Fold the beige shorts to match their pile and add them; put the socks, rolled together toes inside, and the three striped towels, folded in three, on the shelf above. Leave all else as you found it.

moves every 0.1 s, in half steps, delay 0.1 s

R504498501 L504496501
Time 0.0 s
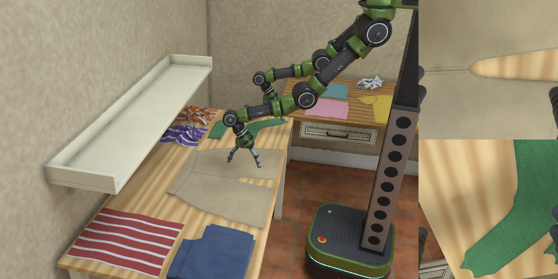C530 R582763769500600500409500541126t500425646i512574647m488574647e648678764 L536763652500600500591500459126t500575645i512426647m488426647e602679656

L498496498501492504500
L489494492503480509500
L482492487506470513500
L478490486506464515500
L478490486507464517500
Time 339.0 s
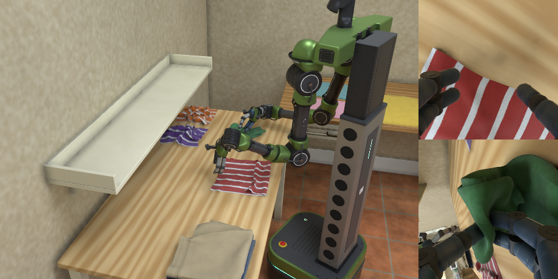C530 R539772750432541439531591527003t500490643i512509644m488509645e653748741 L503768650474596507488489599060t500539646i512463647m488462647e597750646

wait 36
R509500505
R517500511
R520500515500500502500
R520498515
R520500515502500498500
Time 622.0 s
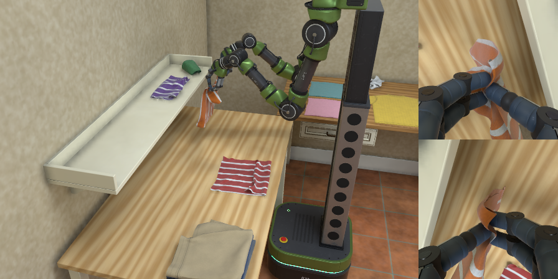C530 R512693772461592511591536523000t500495641i512507644m488507644e619699765 L498693723462592511435465568000t500506642i512494644m488493644e590699669

R488410496501500508500 L488410496503500507500
R488410496503500507500 L488410498501500508500
R490412498503500507500 L488412498501500508500
R490420500 L490422498501500506500
R492430501501500504500 L490432498501500504500
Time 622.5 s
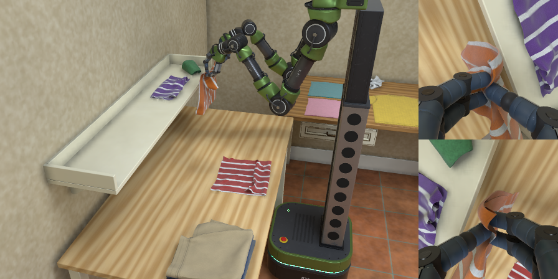C530 R508673771456589513589540523000t500495641i512507644m488507644e606695765 L494673723457589512437460567000t500506642i512494644m488493644e580695675

R492438501501500504500 L492438499
R492442501 L492438499501500504500
R492440501501500504500 L492440499
R492440501 L492440501501500504500
R492440501501500504500 L492442501
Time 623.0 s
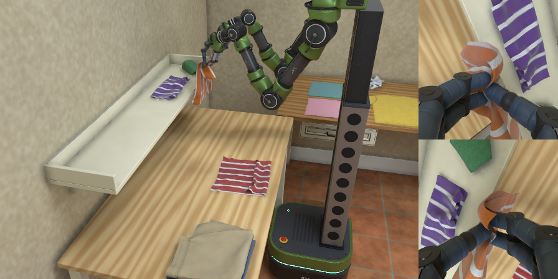C530 R506661772454588513588542524000t500495641i512507644m488507644e597691766 L492661723455588513438458567000t500506642i512494644m488493644e572691679

R492440501 L492440501501500504500
R492442499 L492440499
R492444499499500504500 L492444499
R496460499 L494460499500500502500
hold
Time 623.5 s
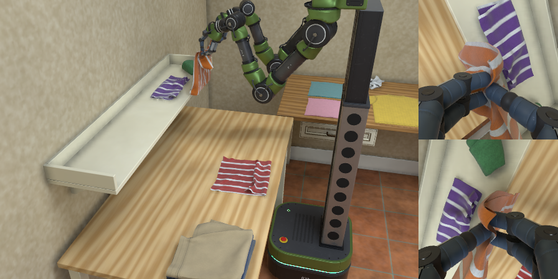C530 R503648772452587513586544524000t500495641i512507644m488507644e585684766 L489648723453587514439456566000t500506642i512494644m488493644e562684684

hold
hold
L504498499
hold
hold
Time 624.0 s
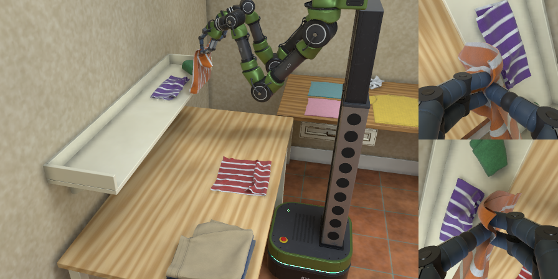C530 R504647772452587513586545524000t500495641i512507644m488507644e585683766 L490647723452587514439456567000t500506642i512494644m488493644e561683685

hold
hold
hold
hold
hold
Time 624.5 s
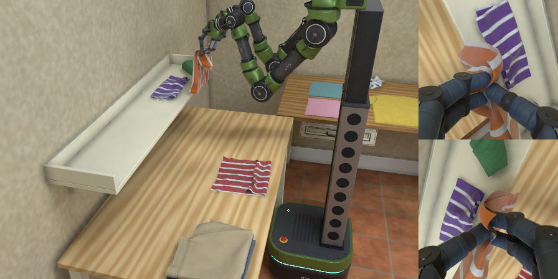C530 R503647772452587513586545524000t500495641i512507644m488507644e585683766 L489647723452587514439456567000t500506642i512494644m488493644e561683685

hold
hold
hold
hold
hold
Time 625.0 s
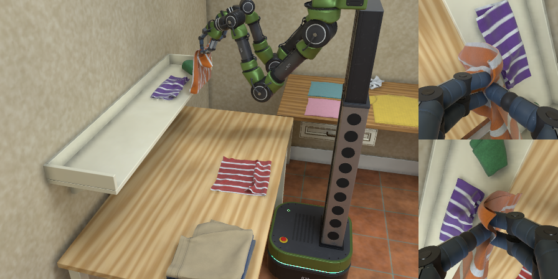C530 R503647772452587513586545524000t500495641i512507644m488507644e585683766 L489647723452587514439456567000t500506642i512494644m488493644e561683685

hold
hold
B500501500
B500505500
B500514500
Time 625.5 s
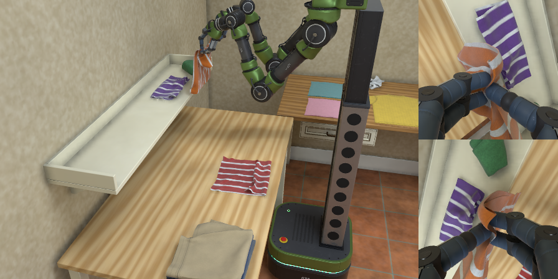C530 R503647772452587513586545524000t500495641i512507644m488507644e585683766 L489647723452587514439456567000t500506642i512494644m488493644e561683685

B500524500
B500532500
B499540500
B499548500
B499554500
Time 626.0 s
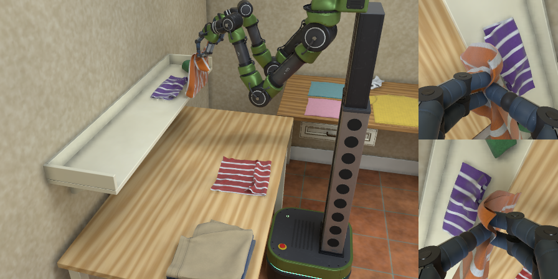C530 R498647753452587513586545524000t500495641i512507644m488507644e580683747 L484647704452587513439456567000t500506642i512494644m488493644e556683665

B500558501
B499561501
B499563500
B499564500
B500564500
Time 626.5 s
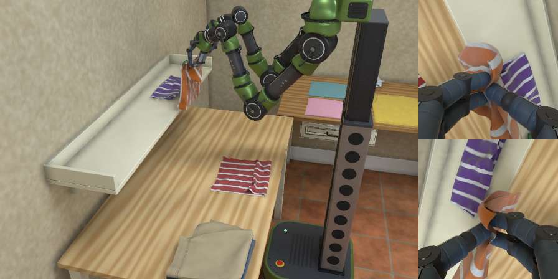C530 R490647724452587513586545524000t500495641i512507644m488507644e573683722 L476647675452587513439456567000t500506642i512494644m488493644e549683640

B499562500
B499558500
B499553501
R505498505500500500500 B500548501
B500541500
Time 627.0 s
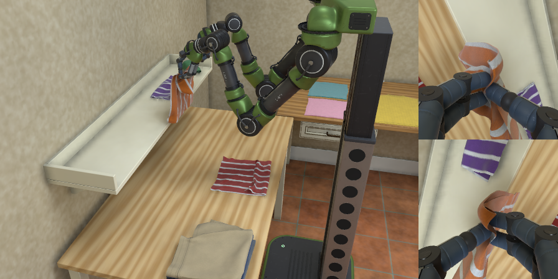C530 R481647692452587513586544524000t500495641i512507644m488507644e564683690 L468647643452587514439456566000t500506642i512494644m488493644e540683608

B500533500
B500524500
B500515500
hold
hold
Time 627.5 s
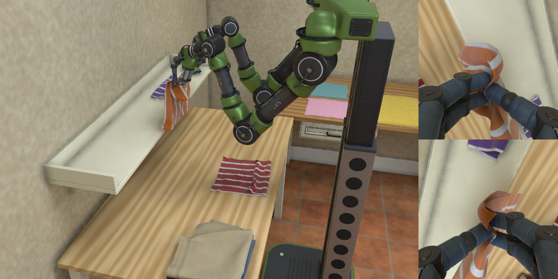C530 R477647678452587514586544524000t500495641i512507644m488507644e559683674 L464647629452587514439456566000t500506642i512494644m488493644e536683593

hold
hold
hold
R501498494
hold
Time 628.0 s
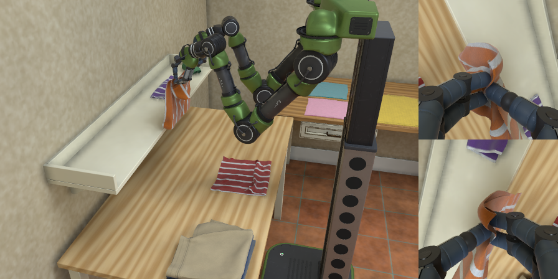C530 R478647680452587513586544524000t500495641i512507644m488507644e559683674 L464647631452587513439456566000t500506642i512494644m488493644e536683592

hold
hold
hold
hold
hold
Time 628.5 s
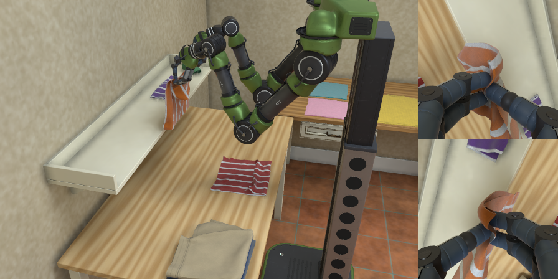C530 R478647679452587513586544524000t500495641i512507644m488507644e559683674 L464647630452587513439456566000t500506642i512494644m488493644e536683592

hold
hold
hold
hold
hold
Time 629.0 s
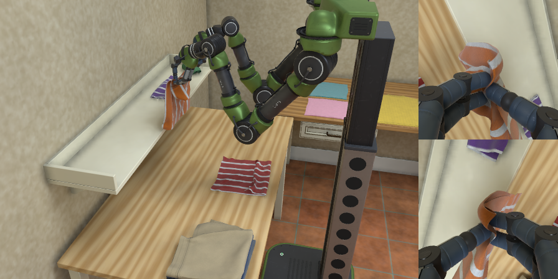C530 R478647679452587513586544524000t500495641i512507644m488507644e559683674 L464647630452587513439456566000t500506642i512494644m488493644e536683592

hold
hold
hold
hold
hold
R581498476 L583498476
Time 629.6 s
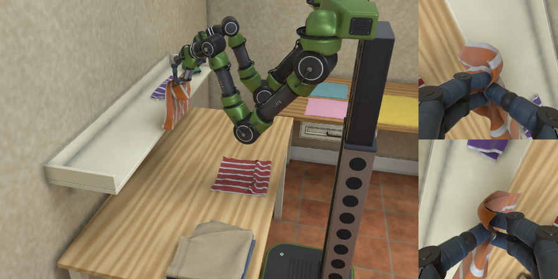C530 R478647679452587513586544524000t500495641i512507644m488507644e559683674 L464647630452587513439456566000t500506642i512494644m488493644e536683592

R648498458 L648498458
R642498459 L642498459
R585496477 L583496476
hold
hold
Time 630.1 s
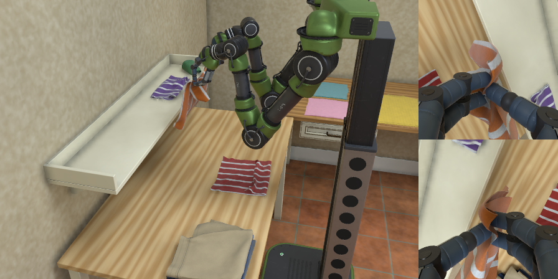C530 R499646673451586513586545524000t500495641i512507644m488507644e567689670 L486647624451586514440455566000t500506641i512494644m488493644e545689591

L492504501
hold
hold
hold
hold
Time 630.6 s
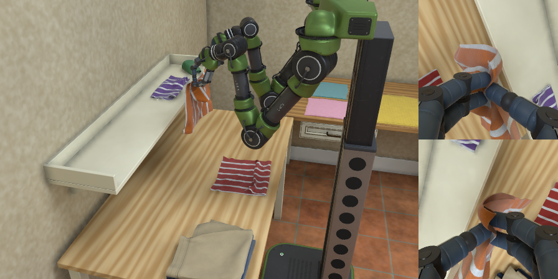C530 R498647674452587513586544524000t500495641i512507644m488507644e567688670 L484648625452587513439456566000t500506641i512494644m488493644e544689591

hold
hold
hold
hold
hold
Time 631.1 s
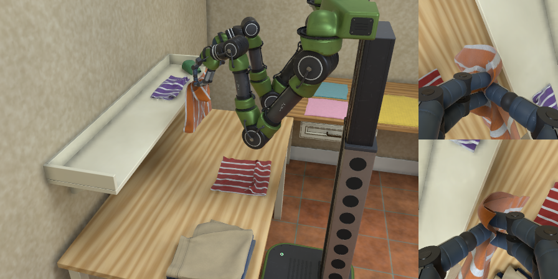C530 R498647673452587513586544524000t500495641i512507644m488507644e567688670 L484647624452587513439456566000t500506641i512494644m488493644e544688591

hold
hold
hold
hold
hold
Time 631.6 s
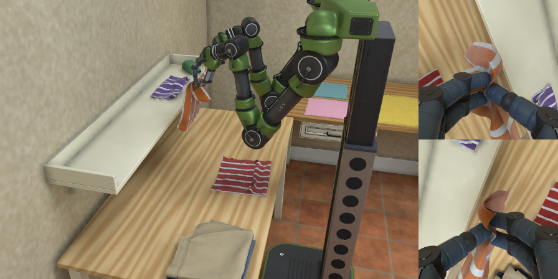C530 R498647673452587513586544524000t500495641i512507644m488507644e567688670 L485647624452587514439456566000t500506641i512494644m488493644e544688591

hold
hold
hold
hold
hold
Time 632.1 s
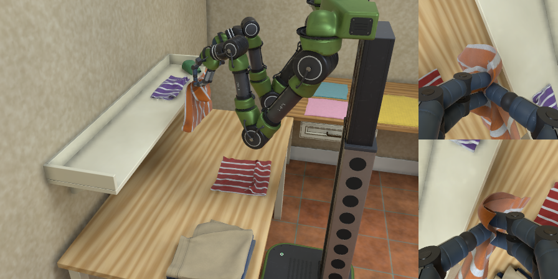C530 R498647673452587513586544524000t500495641i512507644m488507644e567688670 L484647624452587513439456566000t500506641i512494644m488493644e544688591

hold
hold
hold
hold
hold
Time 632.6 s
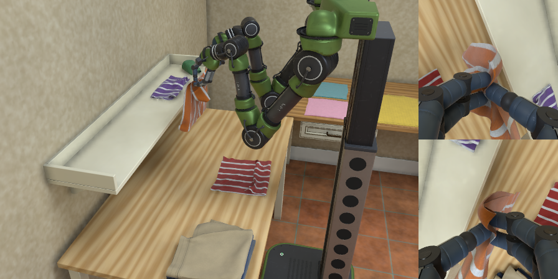C530 R498647673452587513586544524000t500495641i512507644m488507644e567688670 L484647624452587513439456566000t500506641i512494644m488493644e544688591

hold
hold
hold
hold
hold
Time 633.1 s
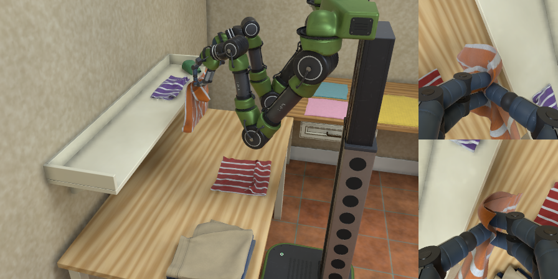C530 R498647673452587513586544524000t500495641i512507644m488507644e567688670 L484647624452587513439456566000t500506641i512494644m488493644e544688591

hold
hold
hold
hold
hold
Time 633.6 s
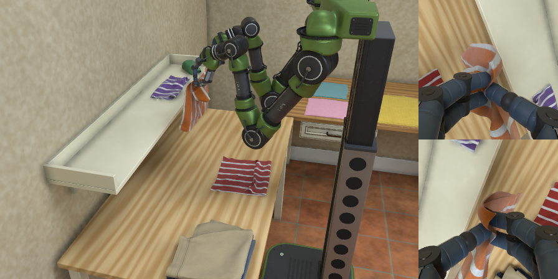C530 R498647673452587513586544524000t500495641i512507644m488507644e567688670 L484647624452587513439456566000t500506641i512494644m488493644e544688591

hold
hold
hold
hold
hold
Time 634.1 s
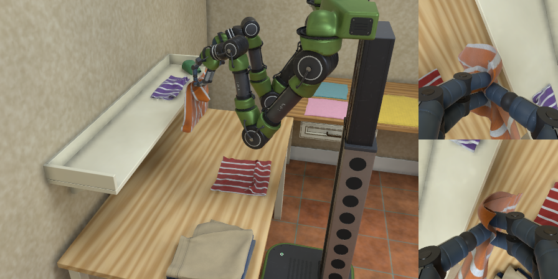C530 R498647673452587513586544524000t500495641i512507644m488507644e567688670 L484647624452587513439456566000t500506641i512494644m488493644e544688591

hold
hold
hold
hold
hold
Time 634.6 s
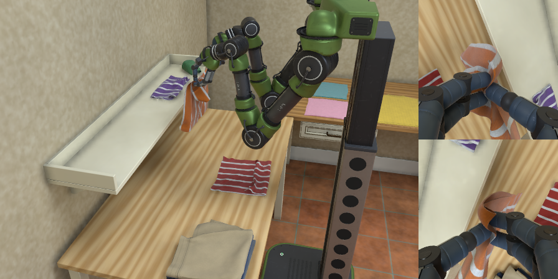C530 R498647673452587513586544524000t500495641i512507644m488507644e567688670 L484647624452587513439456566000t500506641i512494644m488493644e544688591

hold
hold
hold
R500500500 L500498500
R488500502 L488500502
R475502506 L475502506
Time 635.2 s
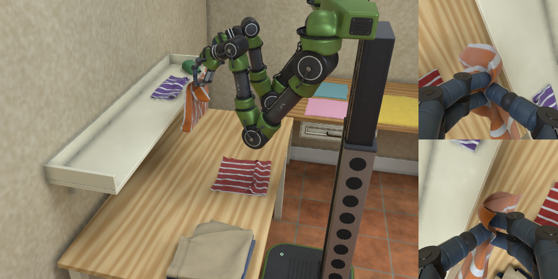C530 R498647673452587513586544524000t500495641i512507644m488507644e567688670 L484647624452587513439456566000t500506641i512494644m488493644e544688591

R466502509 L464502509
R462504510 L462502510
R460504508 L462502510
R462504508 L462502510
R464502509 L462502510
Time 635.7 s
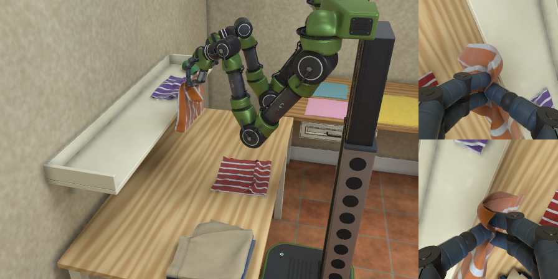C530 R490648675452587513587544524000t500495641i512507644m488507644e565687671 L477648626452587513439457566000t500506641i512494644m488493644e542687591

R464502509t500515492 L462502508502500502500
R462502508 L462502508
R462504508 L462504508
R462504508m500486494 L462504508
R462504508 L462504508
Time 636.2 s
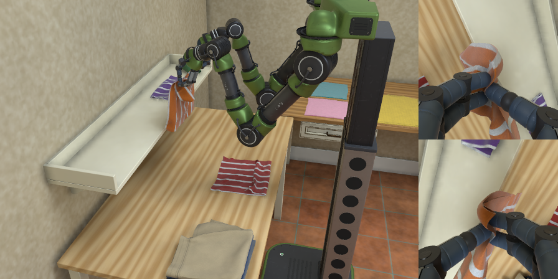C530 R480649677452587513587544524000t500495641i512507644m488507644e562685673 L467649629452587514439456566000t500506641i512494644m488493644e538685591

R462502508 L462502508
R462502508i500486494 L462502508
R462504508 L462502508
R462504508 L462504508
R462502510t500516491 L462502510
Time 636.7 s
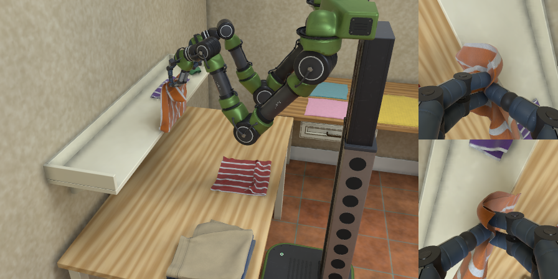C530 R472650679452587513587544524000t500495641i512507644m488506644e559683674 L458650631452587514439456566000t500506641i512494644m488493644e535683591

R460500510502500500500 L460502510500502502500
R460500512502498500500 L460500510
R458500512 L458502510
R458500510 L458500510500502500500
R458500510 L458500512
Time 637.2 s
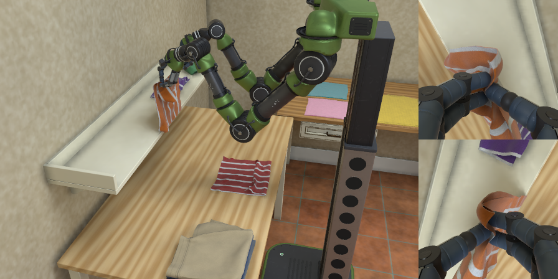C530 R462651682452587514586544525000t500495642i512507644m488506644e555680675 L449651633452586514440456567000t500506641i512494644m488493644e532680591

R460502510 L460502512
R460504512 L460504510500500502500
R462506512 L462506510
R464504511502498502500 L464504511
R477504507 L475502506
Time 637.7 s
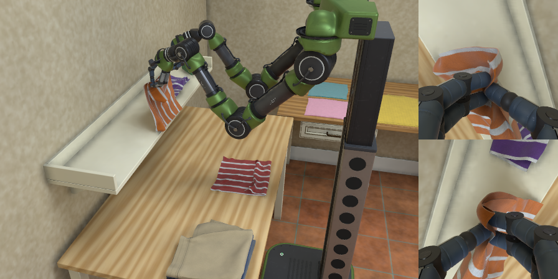C530 R452652684452587514586544525000t500495642i512507644m488506644e551676676 L439652636452587514441456568000t500506641i512494644m488493644e527677592

L490502502
hold
hold
R504498501
hold
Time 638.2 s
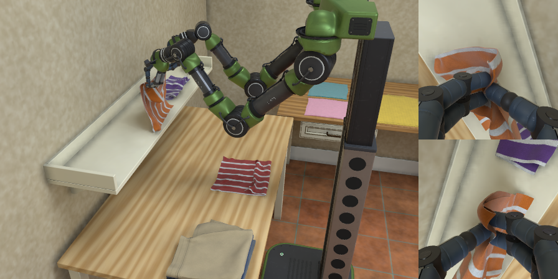C530 R449653685452586514586544526000t500495642i512507644m488506644e550675677 L435653637452586514441456567000t500506641i512494644m488493644e526676593

hold
hold
R502498500
hold
hold
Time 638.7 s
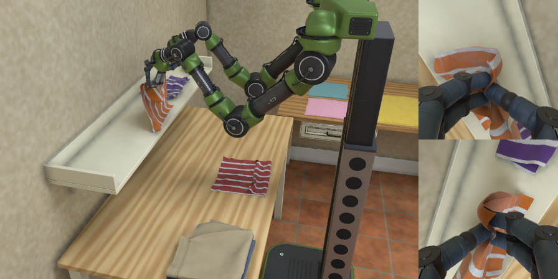C530 R449653685452586514586544526000t500495642i512507644m488506644e550675677 L435653637452586514441456567000t500506641i512494644m488493644e526676593

hold
hold
hold
hold
R491502503 L491502503
R481506505 L481506505
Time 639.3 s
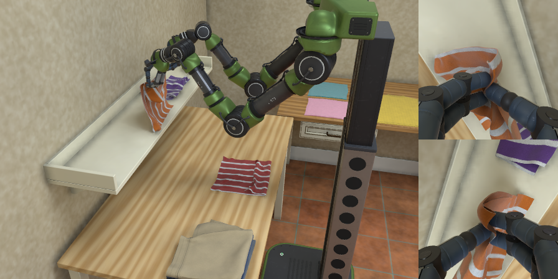C530 R449653686452586514586544526000t500495642i512507644m488506644e550675677 L435653637452586514441456567000t500506641i512494644m488493644e526675593

R474508508500502500500 L474508508
R472512508 L472510508
R475516506 L474514508
R477520507500500500500 L477520507
R479522507 L479522507
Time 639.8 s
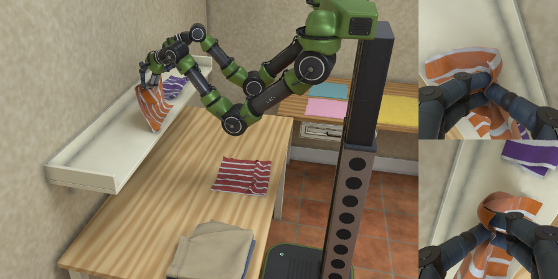C530 R443656687452587514586544525000t500495642i512507644m488506644e549674677 L429656639452587514441456567000t500506641i512494644m488493644e524674593

R479522507 L479524507
R479524507 L477524507
R477524507 L477524507500500500500
R477524507 L477524507
R477524507 L477524507
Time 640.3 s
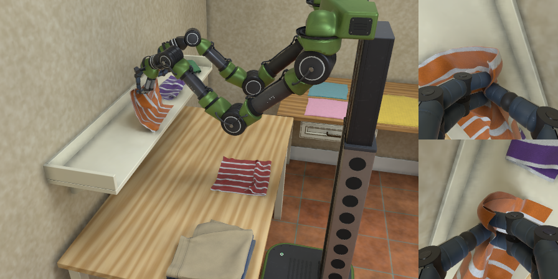C530 R437661689452587514586544525000t500495642i512507644m488506644e548673678 L423662640452587514441456568000t500506641i512494644m488493644e524673593

R479526507 L479524505
R481524507 L479524505
R481524507500498500500 L479524505500502502500
R479524507 L479522507
R479524507 L479522507
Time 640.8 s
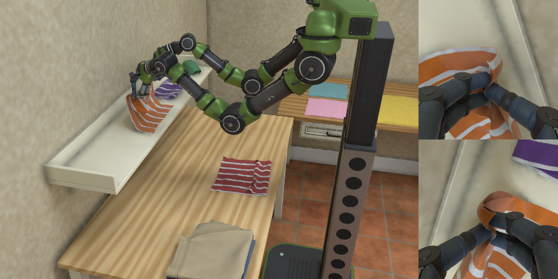C530 R431668691452587514586543526000t500495642i512507644m488506644e547672679 L417668642452587514441456568000t500506641i512494644m488493644e522672593

R479522507 L481524505
R481522507502498500500 L481524505500502500500
R481522505 L481522505
R487514504 L487514504
R496506501
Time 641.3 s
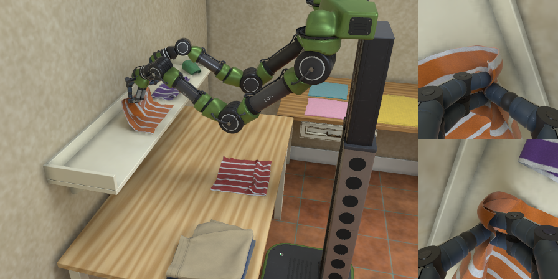C530 R426673692452587514586543527000t500495642i512507644m488506644e546670679 L412673643452587514442457569000t500506641i512494644m488493644e521671593

hold
hold
hold
hold
hold
R502498498
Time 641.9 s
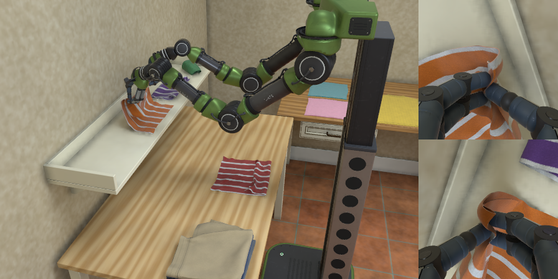C530 R426674692452587514586543527000t500495642i512507644m488506644e546670680 L412674644452587514442456569000t500506641i512494644m488493644e521671593

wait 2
R494498499 L492498499
R484500500 L482500499
R476500500 L474502500
R474502500 L474504500
R474502500 L474502500498498502500
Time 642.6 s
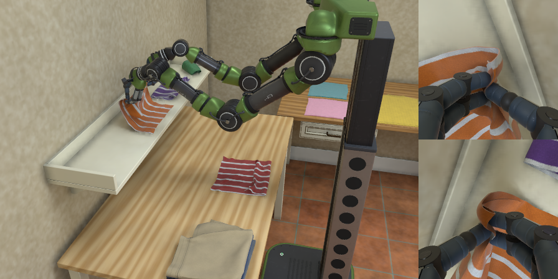C530 R423674692452587514586543527000t500495642i512507644m488506644e544668680 L409674644452587514442457569000t500506641i512494644m488493644e519669593

R474502500 L474500500
R476500500 L476500500
R478502501 L478500501
R480502501 L480502501
R482502501 L482502501
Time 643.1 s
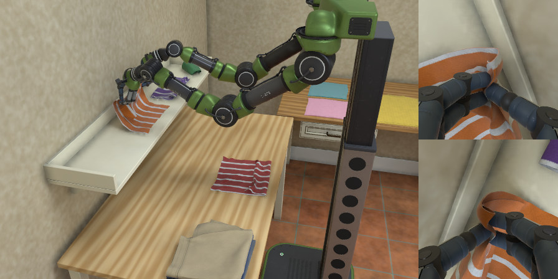C530 R416675692452587514586543527000t500495642i512507644m488506644e539662680 L402675644452587513441457569000t500506641i512494644m488493644e515663594

R488500500 L488500500
hold
hold
hold
hold
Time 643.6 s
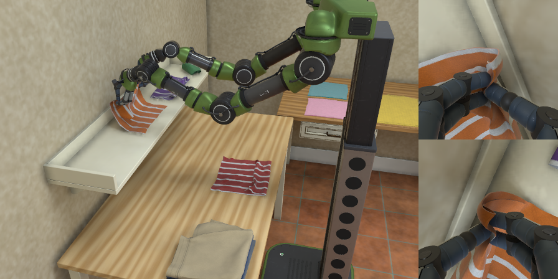C530 R413675692452587514586543527000t500495641i512507644m488506644e538660680 L399675644452587513441457569000t500506641i512494644m488493644e514662594

hold
hold
L504498499
hold
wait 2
R506502501 L504504499
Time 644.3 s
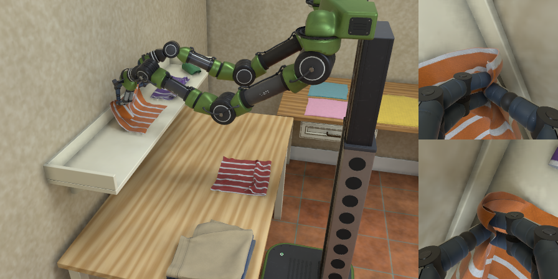C530 R413675692452587514586543527000t500495641i512507644m488506644e538660680 L400675644451586513441457569000t500506641i512494644m488493644e514662594

R508510499 L506510499500502498500
R508514499 L508516499
R508514499 L509514497
R514508498 L515510496502500500500
R521504497500500502500 L521504497
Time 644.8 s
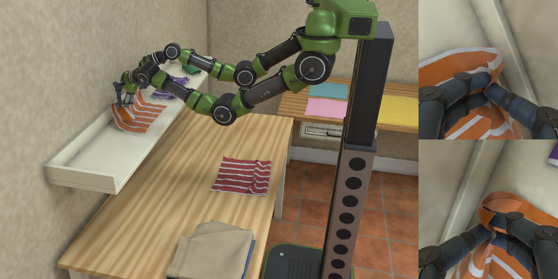C530 R415678692452587514586543527000t500495642i512507644m488506644e540662680 L401678644452587514442457569000t500506641i512494644m488493644e515663593

R527500496 L527502496
R527500496 L527498496
R527500496 L527500496
R525502496 L525500496
R527504496502500502500 L527504496500500502500
